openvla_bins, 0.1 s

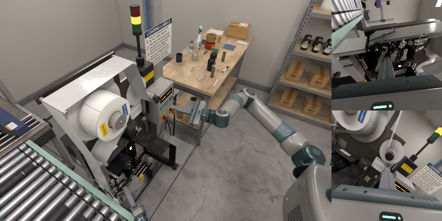R 38 -17 1052, -87 -22 44, 36 -89 27, 0. L -225 436 1101, -54 -67 51, 7 -64 -77, 0. Base. Camera 2043, 0 -73 -69

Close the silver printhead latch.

128 128 128 128 128 128 0 126 132 128 128 128 128 0 128 128 128
